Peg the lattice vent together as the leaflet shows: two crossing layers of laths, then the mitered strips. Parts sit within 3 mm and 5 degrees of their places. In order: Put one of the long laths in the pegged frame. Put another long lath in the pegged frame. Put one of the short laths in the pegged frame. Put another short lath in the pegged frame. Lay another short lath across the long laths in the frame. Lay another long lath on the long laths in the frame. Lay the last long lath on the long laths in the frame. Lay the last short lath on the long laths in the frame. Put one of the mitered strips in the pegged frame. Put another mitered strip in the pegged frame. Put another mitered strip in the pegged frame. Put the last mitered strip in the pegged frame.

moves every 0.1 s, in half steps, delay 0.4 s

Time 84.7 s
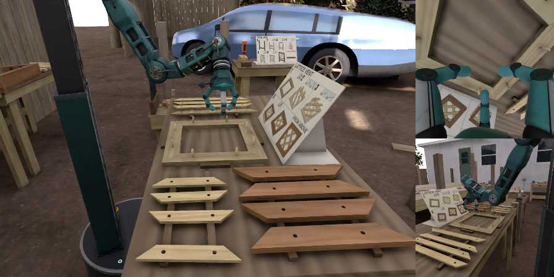C526 R513586491500600500494500600056t500464642i531518641m468518641e451552518

R507498538502490501500 B500500477
R507498538503490499500 B500500478
R508500538501490498500 B500500479
R506502539500490500500 B500500480
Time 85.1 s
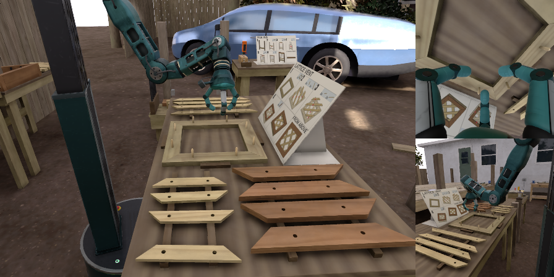C526 R513586491500600499494501600056t500464642i531518641m468518641e451552517

R507500537500492500500 B500500481
R507500534500492500500 B500500481
R506500532500492500500 B500500482
R504500531502492501500 B500500483
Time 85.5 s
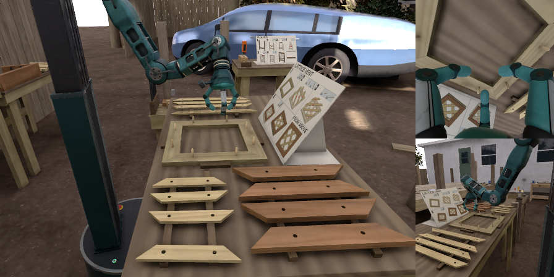C526 R513586492500600500493500600056t500464642i531518641m468518641e451553516

R505500531502494501500 B500500484
R506500529500494500500 B501500485
R505500526500494500500 B501500486
R506500524500494500500 B500500487
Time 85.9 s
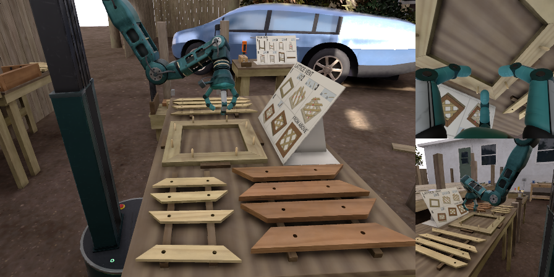C526 R513586492500600499492501600056t500464642i531518641m468518641e451553516

R504500524500494500500 B500500488
R503498521500494500500 B500500489
R503500521500494500500 B500500490
R503500519 B500500492
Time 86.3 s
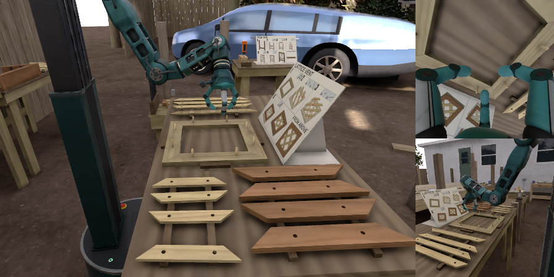C526 R513586493500600500492500600056t500464642i531518641m468518641e451553516

R504500517500496500500 B500500493
R503500515 B500500494
R504500511500496500500 B500500495
R500500508 B500500496
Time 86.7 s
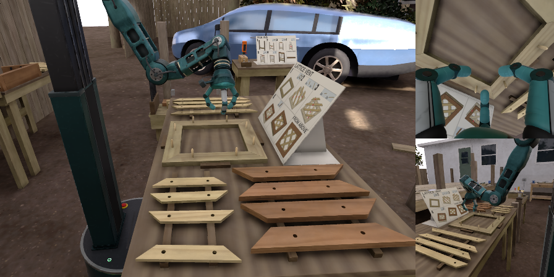C526 R514586494500600500491500600056t500464642i531518641m468518641e451553516

R500500508
R500500508
R503500507500498500500
R501500504
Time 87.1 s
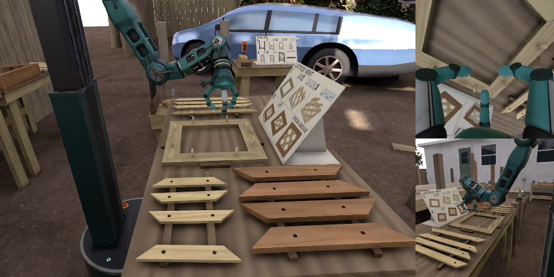C526 R514586495500600500490500600056t500464642i531518641m468518641e451553516

hold
hold
hold
E511500
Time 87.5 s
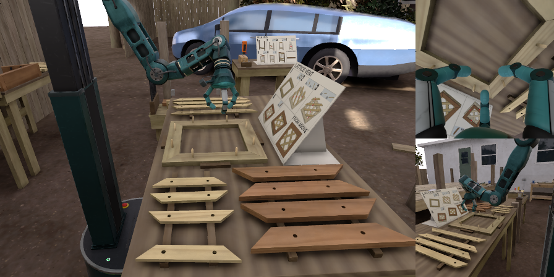C526 R514586496500600500490500599056t500464642i531518641m468518641e451553516

E535499
E567499
E601498
E629497
E648497
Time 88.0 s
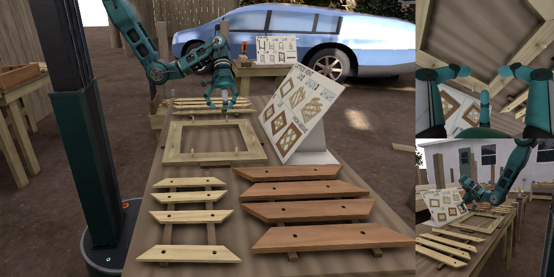C526 R514586496500600500489500599056t500464642i531518641m468518641e451553516

E656497
E654497
E640497
E616497
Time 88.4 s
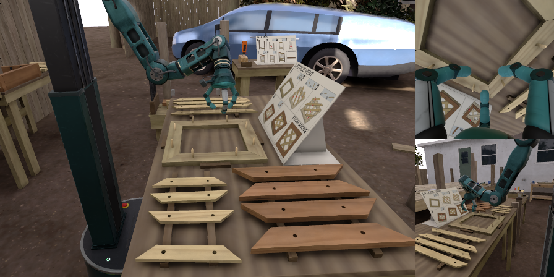C526 R514586496500600500489500599056t500464642i531518641m468518641e451553516

E584498
hold
hold
hold
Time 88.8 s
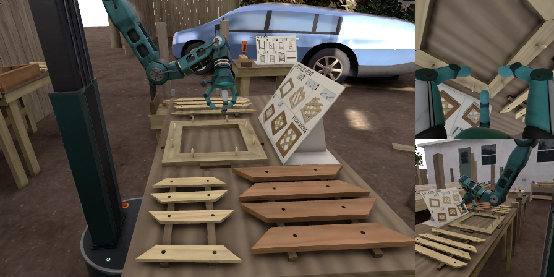C526 R514586496500600500489500599056t500464642i531518641m468518641e451553516

hold
hold
hold
hold
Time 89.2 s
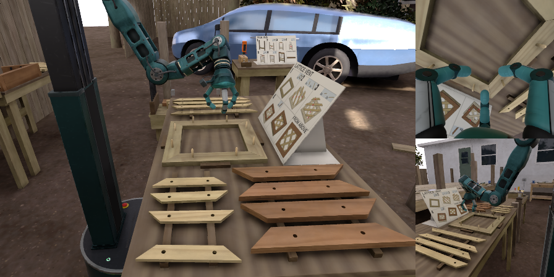C526 R514586496500600500489500599056t500464642i531518641m468518641e451553516

R495498482
R490498461
R479498425
R472498396500502500500
R466500374
R466500370500502500500
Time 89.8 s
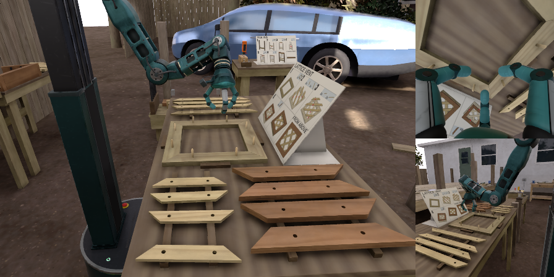C526 R514586495500600500489500599056t500464642i531518641m468518641e451553516

R464502368500502500500
R466502368
R464504370498502500500
R464504368
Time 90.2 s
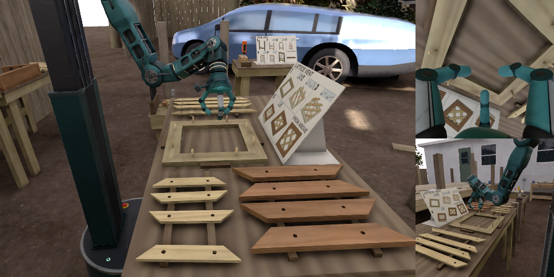C526 R509586475500600500490500600056t500464642i532518641m468518641e448554508

R464506368498502500500
R466508366498504498500
R466508368
R466510370
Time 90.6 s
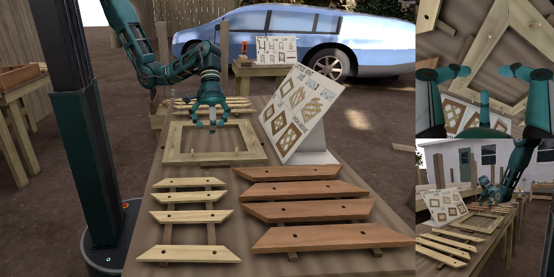C526 R501586448500600501491499600056t500464642i532518641m468518641e447552497

R466510374498502500500
R469510384
R477508411
R487506445
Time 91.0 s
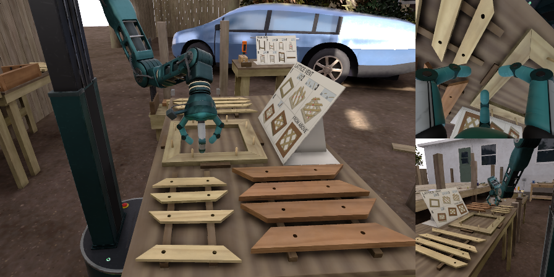C526 R494588420500600501493499600056t500464642i532518641m468518641e448546483

R497504476
R500500492
hold
hold
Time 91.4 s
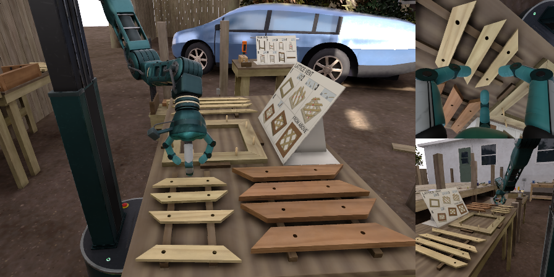C526 R487590396500600501494499600056t500464642i532518641m468518641e449536467

R502502502
R502510502e500510500
R500526502e500524500
R500536500e500536500
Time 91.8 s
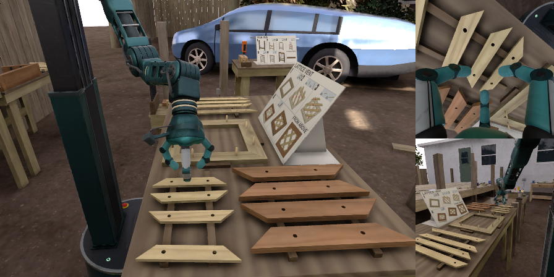C526 R487591393500600500494500600056t500464642i532518641m468518641e449534465

R500532500e500536498
R500518500e500522498
Re500508500
R500500500
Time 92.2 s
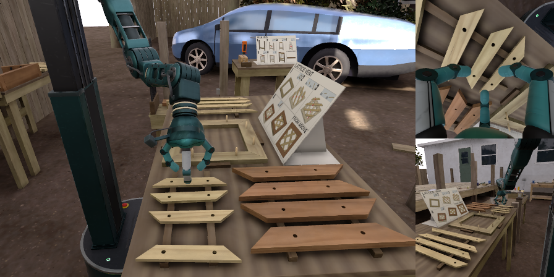C526 R487593393500600500494500600056t500464642i532518641m468518641e449536465

hold
hold
R500504500500502500500
R500510500
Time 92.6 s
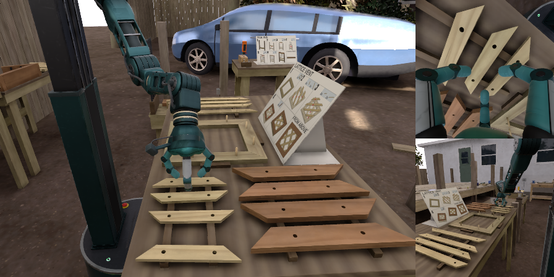C526 R487598393500600500494500600056t500464642i532518641m468518641e449541465

R500512500
R500512500
R500508500
R500504500
